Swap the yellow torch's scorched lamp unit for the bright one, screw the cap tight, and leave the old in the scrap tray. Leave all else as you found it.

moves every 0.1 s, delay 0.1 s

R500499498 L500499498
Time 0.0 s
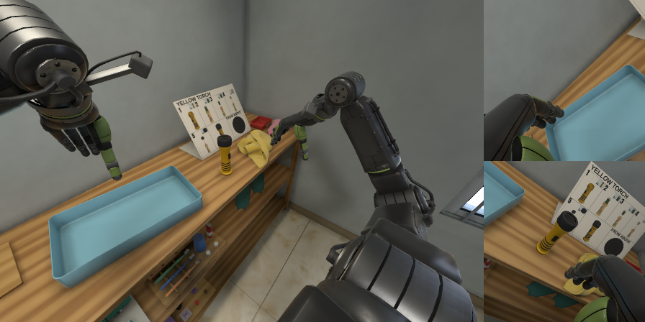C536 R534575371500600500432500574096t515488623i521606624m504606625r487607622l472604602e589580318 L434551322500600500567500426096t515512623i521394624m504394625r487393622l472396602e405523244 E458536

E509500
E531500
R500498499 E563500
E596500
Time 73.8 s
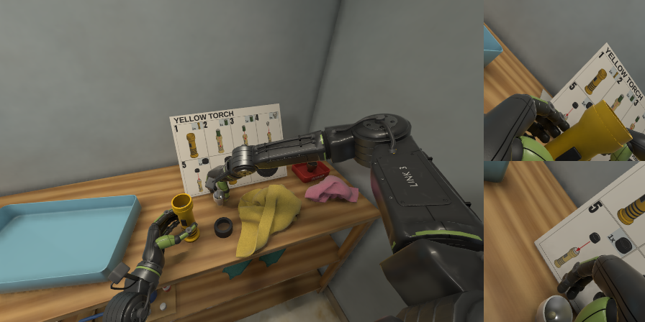C538 R480623360500600499428500569045t516518624i523578625m506579625r490540565l479539559e567546327 L460611327573500569569500427054t515488624i521419625m504418626r488418622l473416609e440631203 E478538

Ri500501500m500501500
Rt500505500i500495500m500495500
Rt500505500
Rt500505500i500495500
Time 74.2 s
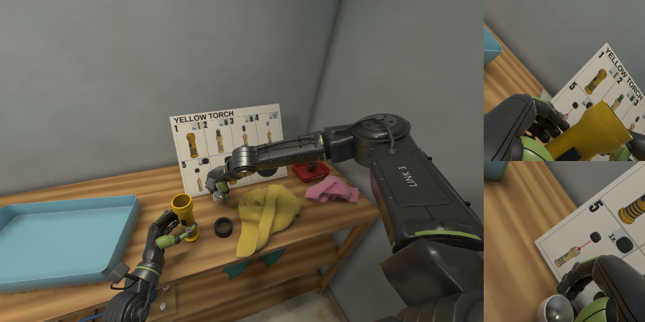C538 R480623360500600500428500569044t515517625i524577625m506576625r490540566l478539560e567546327 L460611327573500569569500427054t515488624i521419625m504418626r488418622l473416609e440631203 E478538

Rt500504500i500495500m500495500
Rt500504500i500495500m500495500
Rt500499500i499500500m500498500
Rt500505499i499499499r500500499
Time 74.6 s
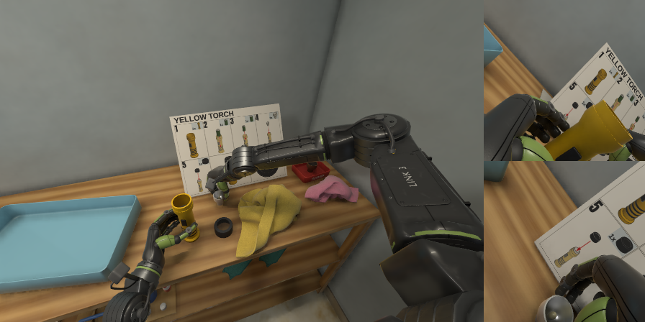C538 R480623360500600500428500569038t515519625i524572626m506572626r490540566l478539560e567546327 L460611327573500569569500427054t515488624i521419625m504418626r488418622l473416609e440631203 E478538

Rt501511498i499497499m500497499r500500497l501500497
Rt501515497i500494499m500495498
Rr500500497
Ri499492499m500493498r500500497l501500497
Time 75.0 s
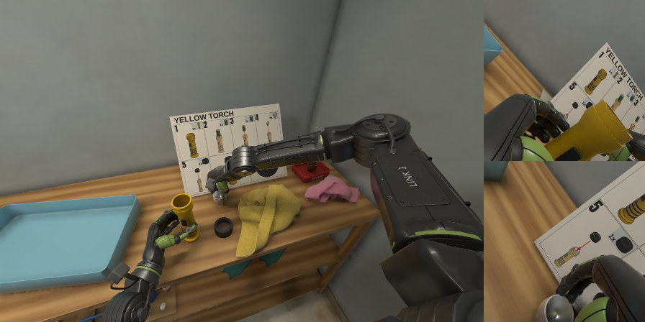C538 R480623360500600500428500569036t515521624i524573625m506572625r490540563l479539557e567546327 L460611327573500569569500427054t515488624i521419625m504418626r488418622l473416609e440631203 E478538

hold
Rr500500497
R499497499i499493499r500500497l500500498
R500487499500502500500
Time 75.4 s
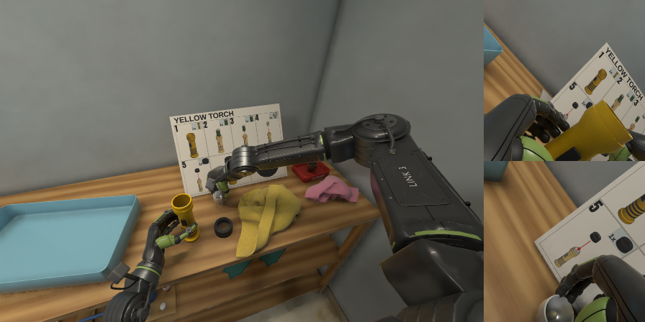C538 R480623360500600500428500569036t515521624i524572625m507572625r490540560l479539555e567546327 L460611327573500569569500427054t515488624i521419625m504418626r488418622l473416609e440631203 E478538

R500475499500505500500
R499468498500506500500r500501498l500501498
R498465496500506500500
R497459493500508499500
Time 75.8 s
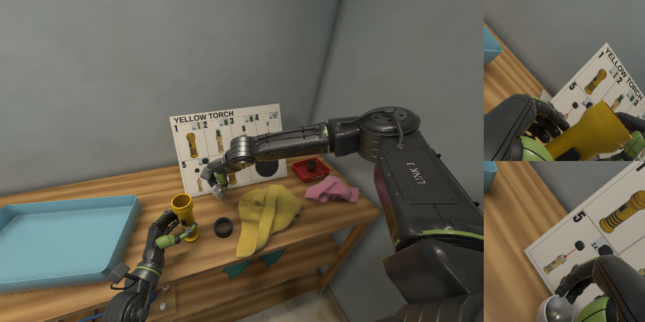C538 R480613360500600500433500574036t515521624i524572626m507572625r490540558l479540552e568543327 L460611327573500569569500427054t515488624i521419625m504418626r488418622l473416609e440631203 E478538

R495454491500509499500r500501499l500501499e497473496
R494449490500510500500e494470495
R494449489500510500500
R492450485500510499500r499501499l500501500
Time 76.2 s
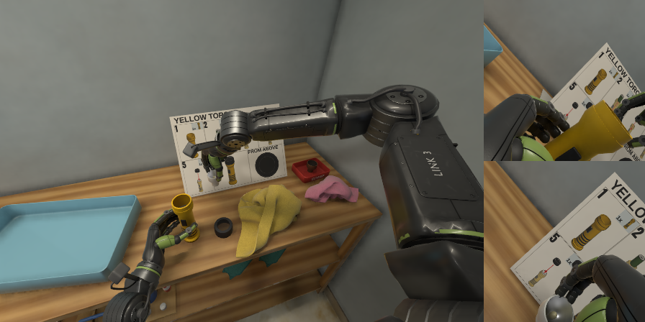C538 R478593357500600500444500583036t515521624i524572626m507572625r490541557l478541551e567532325 L460611327573500569569500427054t515488624i521419625m504418626r488418622l473416609e440631203 E478538

R488454479500510499500
R482464470500510500500e478473494
R477476462500510500500
R474487457500510499500
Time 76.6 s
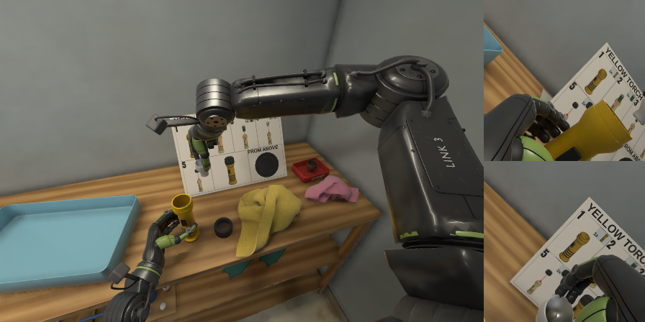C538 R472576347499600500457500591036t515521624i524572626m507572625r490542556l478542551e561521323 L460611327573500569569500427054t515488624i521419625m504418626r488418622l473416609e439631203 E478538

R473497457500509499500
R478506466500506500500
R485511476500504500500
R493518486e484502500
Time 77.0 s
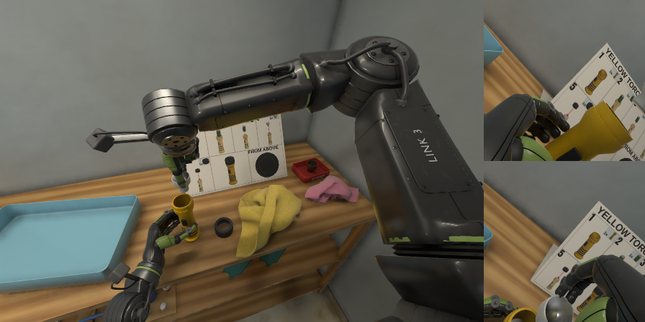C538 R463575333500600500468500595036t515521624i524572626m507572625r490542556l478542551e546515321 L460611327573500569569500427054t515488624i521419625m504418626r488418622l473416609e440631204 E478538

R497523494e491506502
R500523498
R500519499
R500510499
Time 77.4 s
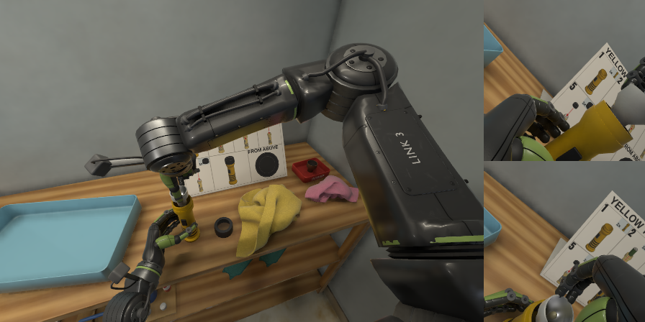C538 R460585329500600500469500595036t515521624i524572626m507572625r490542556l478542551e541517322 L460611327573500569569500427054t515488624i521419625m504418626r488418622l473416609e440631203 E478538

R501503499
R501499499
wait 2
R501502499
R501505499501500501500
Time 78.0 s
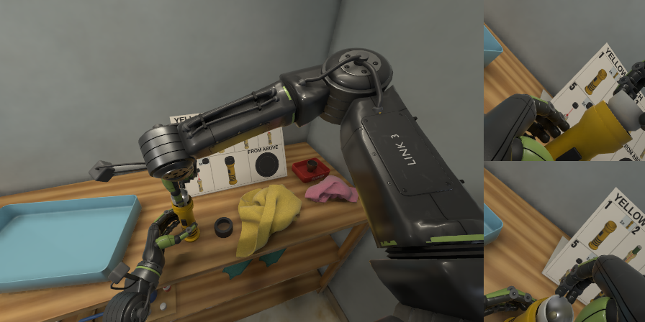C538 R460587329500600500469500595036t515521624i524572626m507572625r490542556l478542551e540519322 L460611327573500569569500427054t515488624i521419625m504418626r488418622l473416609e440631203 E478538

R501506499
R501505499
R501503499
R501501499t501510499i500495499m499495499r500501500
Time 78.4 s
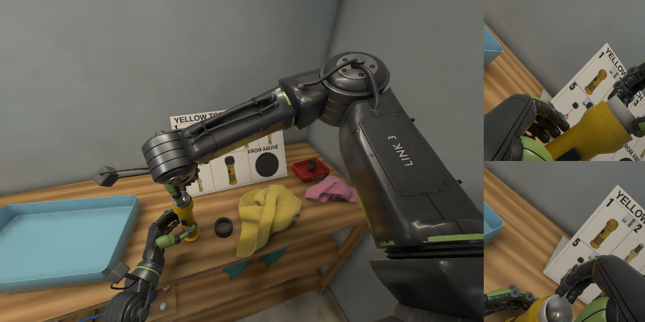C538 R461590329500600501469499595036t515521624i524572626m507572625r490542556l478542551e540520323 L460611327573500569569500427054t515488624i521419625m504418626r488418622l473416609e440631203 E478538

R500500499t500503500i500498500m500498500
Rt500499500i500501500m500501500r500499500
Rt500497500i500504500m501504500r500499500
Rt500496500i500506500m500506500
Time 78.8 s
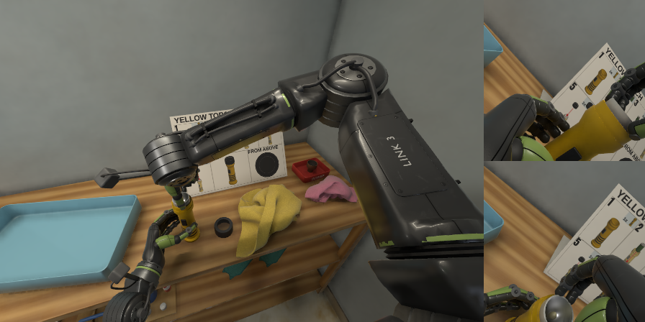C538 R461590329500600501469499595037t515520625i524573626m506572625r490542556l478542551e540521323 L460611327573500569569500427054t515488624i521419625m504418626r488418622l473416609e440631203 E478538

Rt500490500i500510500m500510500r500500503l501498502
Rt500493500i500507500m500507500r500499504l500499502
Rr500499507l501498505
Rl500499504
